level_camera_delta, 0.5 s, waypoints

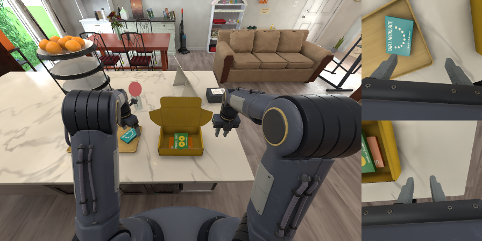R 201 522 410, 0 100 1, 100 0 1, 30. L -273 566 470, 1 100 0, 88 -1 -47, 93. Base. Head 0 46. Camera 682, 0 72 70, 100 0 0

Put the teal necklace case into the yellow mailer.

R501500500500500499500 L453505545501509501500 B500501500 E500500
